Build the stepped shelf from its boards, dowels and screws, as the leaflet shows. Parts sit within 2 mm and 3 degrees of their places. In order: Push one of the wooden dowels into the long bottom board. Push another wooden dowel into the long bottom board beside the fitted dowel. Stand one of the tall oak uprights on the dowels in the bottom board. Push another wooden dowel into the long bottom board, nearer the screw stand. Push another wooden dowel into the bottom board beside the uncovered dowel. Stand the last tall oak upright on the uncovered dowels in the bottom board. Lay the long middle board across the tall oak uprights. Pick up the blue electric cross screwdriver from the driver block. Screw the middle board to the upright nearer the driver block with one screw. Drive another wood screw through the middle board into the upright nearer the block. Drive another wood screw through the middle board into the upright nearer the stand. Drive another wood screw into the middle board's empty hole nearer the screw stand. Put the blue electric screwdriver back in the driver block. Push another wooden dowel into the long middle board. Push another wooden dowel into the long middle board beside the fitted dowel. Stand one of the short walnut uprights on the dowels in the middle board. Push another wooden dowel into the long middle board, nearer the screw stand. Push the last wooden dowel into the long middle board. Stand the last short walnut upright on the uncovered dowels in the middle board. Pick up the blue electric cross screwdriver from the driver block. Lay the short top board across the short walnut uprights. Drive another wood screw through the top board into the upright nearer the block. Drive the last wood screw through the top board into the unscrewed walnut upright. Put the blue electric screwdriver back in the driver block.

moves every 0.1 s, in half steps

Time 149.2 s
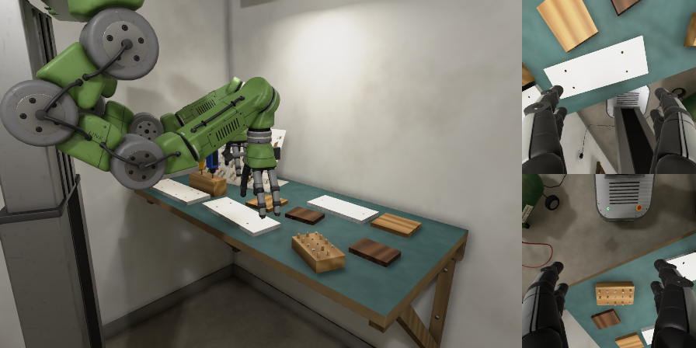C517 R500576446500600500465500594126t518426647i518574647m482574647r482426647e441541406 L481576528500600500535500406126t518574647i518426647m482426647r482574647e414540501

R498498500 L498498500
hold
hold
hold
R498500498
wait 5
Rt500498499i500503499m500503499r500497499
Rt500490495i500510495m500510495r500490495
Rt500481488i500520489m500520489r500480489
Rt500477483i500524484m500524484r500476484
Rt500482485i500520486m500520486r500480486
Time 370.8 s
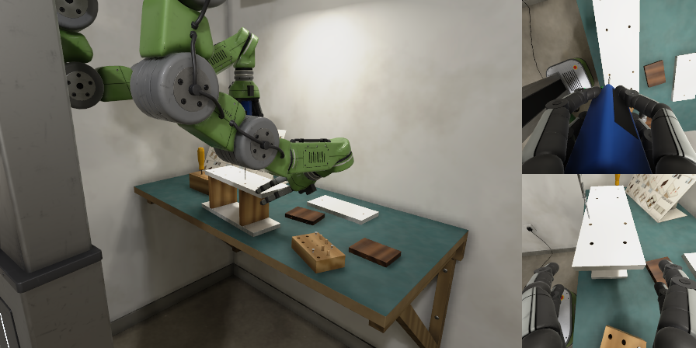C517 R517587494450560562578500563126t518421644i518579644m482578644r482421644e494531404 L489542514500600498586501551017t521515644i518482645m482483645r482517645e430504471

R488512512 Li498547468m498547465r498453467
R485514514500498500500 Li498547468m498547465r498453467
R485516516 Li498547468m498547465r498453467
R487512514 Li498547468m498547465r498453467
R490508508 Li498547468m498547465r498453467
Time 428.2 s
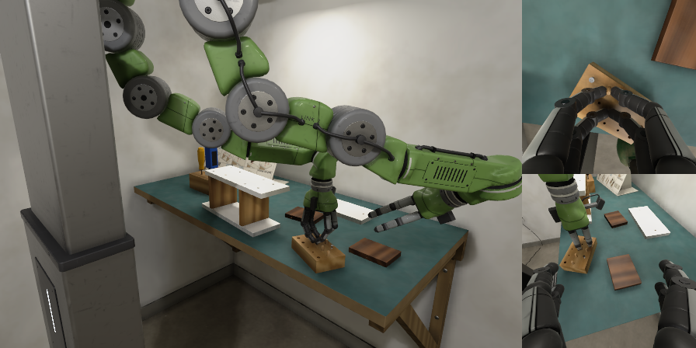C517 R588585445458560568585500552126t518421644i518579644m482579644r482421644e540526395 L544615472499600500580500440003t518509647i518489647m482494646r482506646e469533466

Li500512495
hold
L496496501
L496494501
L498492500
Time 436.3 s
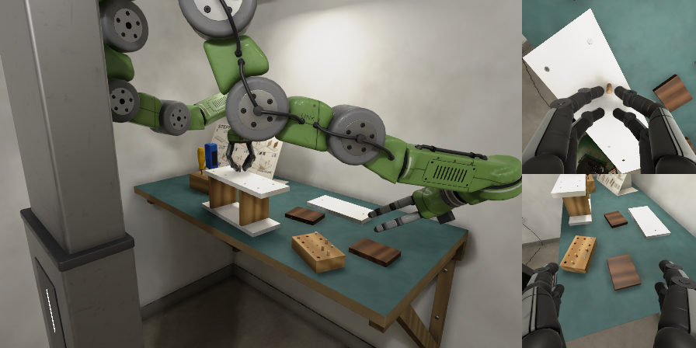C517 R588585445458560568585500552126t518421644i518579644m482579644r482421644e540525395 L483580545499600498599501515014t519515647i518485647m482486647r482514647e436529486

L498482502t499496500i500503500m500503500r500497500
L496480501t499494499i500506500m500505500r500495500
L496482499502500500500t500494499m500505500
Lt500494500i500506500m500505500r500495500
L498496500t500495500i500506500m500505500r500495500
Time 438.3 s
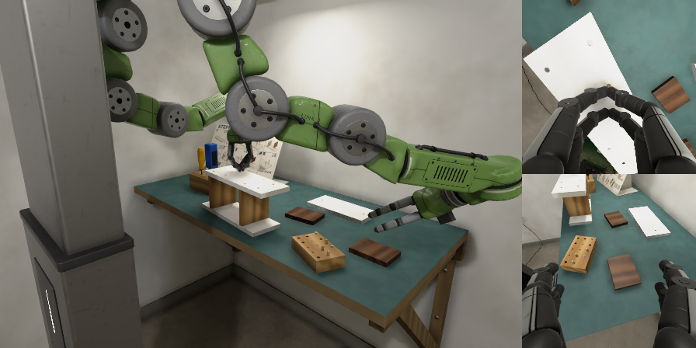C517 R587585445458560568585500552126t518421644i518579644m482579644r482421644e540525395 L483580545500600503599499515000t518503645i518493646m482494646r482506646e435531485

hold
L492522499
L494516499
L494508499
L496502499t500496499
L496498501t500500499i500505498m500504498r500496498
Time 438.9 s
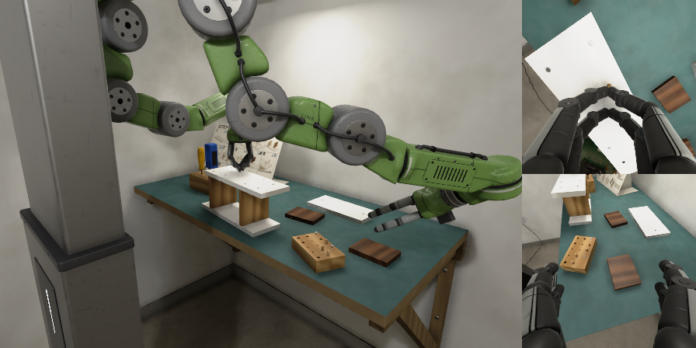C517 R588585445458560568585500552126t518421644i518579644m482579644r482421644e540525395 L483580545500600501599500515000t518504646i518493647m482494646r482506646e435530485

L496496499t500507500i500497499m500496499r500504499
L496494499t500511501i500492500m500491500r500509500
L498494500t500510501i500491500m500491500r500509500
L498490500m500493501r500507501
L501488496500502500500
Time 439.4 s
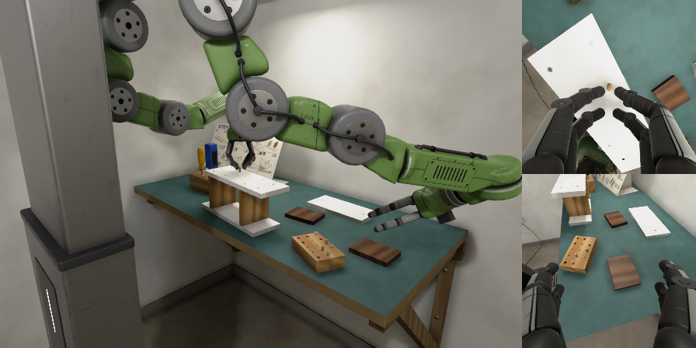C517 R588585445458560568585500552126t518421644i518579644m482579644r482421644e540525395 L483578545500600500599500515014t518515647i518485647m482486646r482515646e435529486

L511482484500512500500i500499500
L525480466500524500500
L540478446500538500500
L554480429500550500500
L564482416498560500500
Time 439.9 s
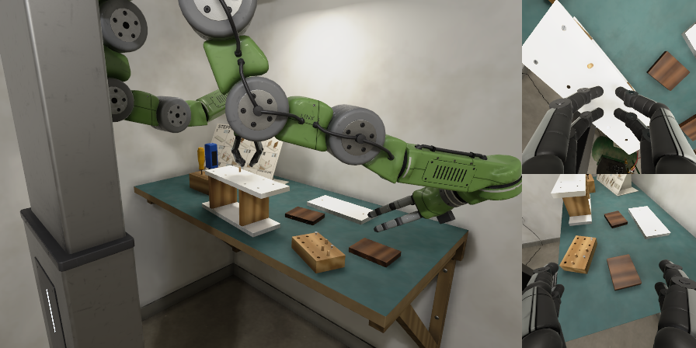C517 R588585445458560568585500552126t518421644i518579644m482579644r482421644e540525395 L491574535499600501599501489016t518516647i518484647m482485647r482516647e437526482

L569484413498564500500
L569486413498564498500
L569488413498562498500
L566498417498562500500
L566512419498560500500
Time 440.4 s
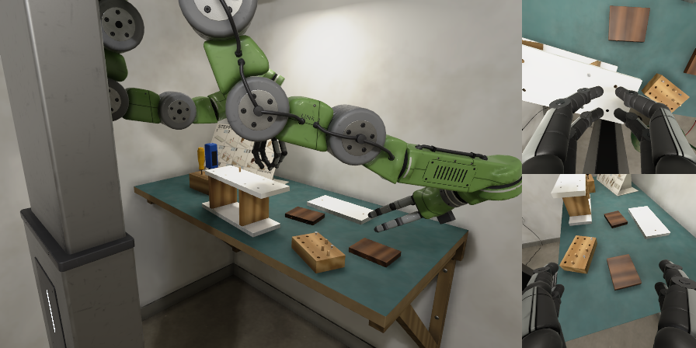C517 R588585445458560568585500552126t518421644i518579644m482579644r482421644e540525395 L510571512499600500577501436016t518516647i518484647m482485647r482516647e444523476

L564532420498558498500
L561550422500558498500
L559564423500556498500
L558570425498554498500
L558572425498554498500
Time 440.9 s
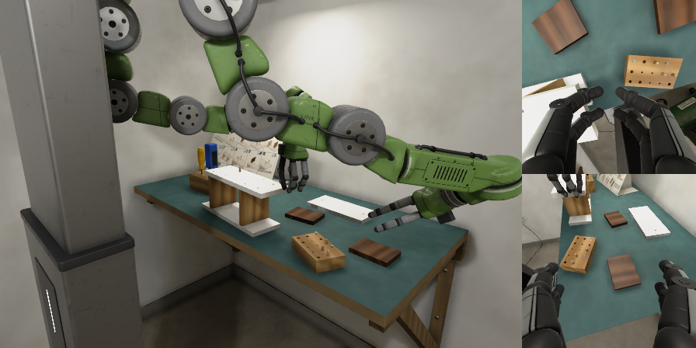C517 R588585445459560568585500552126t518421644i518579644m482579644r482421644e540525395 L527584491499600500534501406016t518516647i518484647m482485647r482516647e453526471

L558570427498554498500
L556572427498554498500
L553570433499550496500
L545562445499542496500
L532552459498530498500
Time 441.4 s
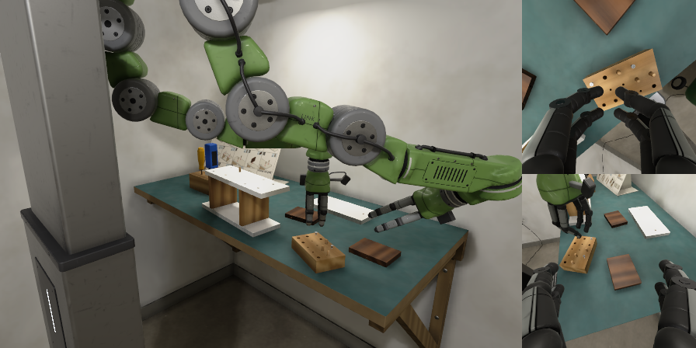C517 R588586445459560568585500552126t518421644i518579644m482579644r482421644e539525395 L542603473499600500488500401016t518516647i518484647m482485647r482516647e466528466

L516536479500516498500
L505522493501506496500
L500510500
L498502502498500498500
hold
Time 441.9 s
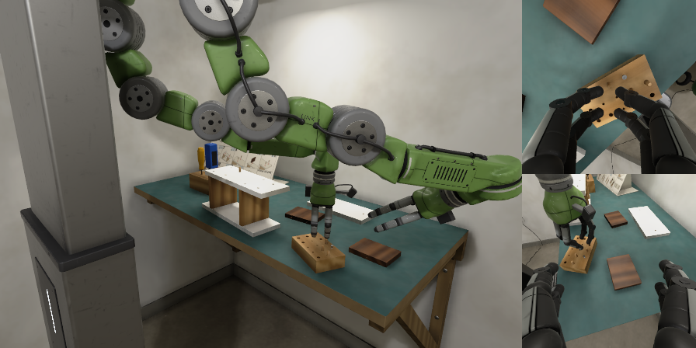C517 R588585445458560568585500552126t518421644i518579644m482579644r482421644e539525395 L545608470500600500481500402016t518516647i518484647m482485647r482516647e469528464

hold
L498502500
L496508499
L496514499
L496518501
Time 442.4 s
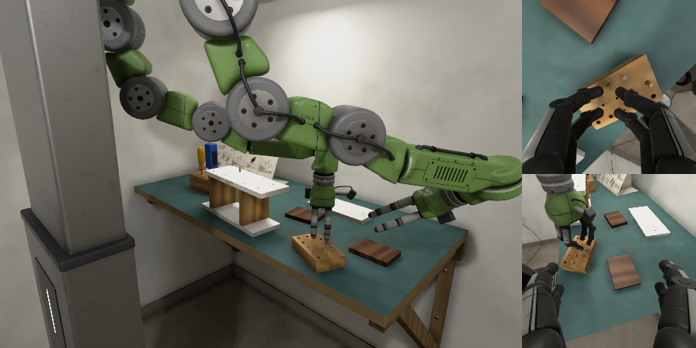C517 R588585445458560568585500552126t518421644i518579644m482579644r482421644e540525395 L545610470500600500481500402016t518516647i518484647m482485647r482516647e469529465

L498518502
L496518499
L498512500
L496508499
hold
